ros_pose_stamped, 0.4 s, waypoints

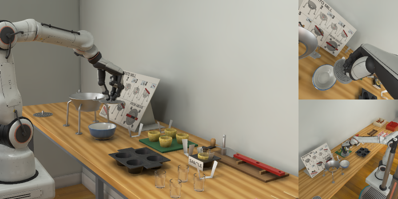R 538 186 214, 4 -2 -100, 100 6 3, 1, tips 22 54 176, 33 76 178, 9 76 178, -14 61 80, -31 59 72. Base. Camera -200 -1496 576, 48 85 -20, 87 -49 2
pose: {position: {x: 0.5385, y: 0.1863, z: 0.2136}, orientation: {x: 0.684, y: 0.729, z: 0.007, w: 0.018}}
gripper: {position: 0.0007}
thumb: {thumb_x: 0.0220, thumb_y: 0.0542, thumb_z: 0.1762}
index: {index_x: 0.0332, index_y: 0.0762, index_z: 0.1780}
middle: {middle_x: 0.0087, middle_y: 0.0762, middle_z: 0.1783}
ring: {ring_x: -0.0140, ring_y: 0.0611, ring_z: 0.0796}
little: {little_x: -0.0313, little_y: 0.0594, little_z: 0.0722}
base: {forward: 0.0000, left: 0.0000, turn_left: 0.000}

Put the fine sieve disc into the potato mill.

pose: {position: {x: 0.5235, y: 0.3328, z: 0.2530}, orientation: {x: 0.683, y: 0.730, z: 0.017, w: 0.025}}
gripper: {position: 0.0008}
thumb: {thumb_x: 0.0211, thumb_y: 0.0605, thumb_z: 0.1742}
index: {index_x: 0.0333, index_y: 0.0746, index_z: 0.1768}
middle: {middle_x: 0.0083, middle_y: 0.0717, middle_z: 0.1764}
ring: {ring_x: -0.0142, ring_y: 0.0610, ring_z: 0.0796}
little: {little_x: -0.0308, little_y: 0.0593, little_z: 0.0722}
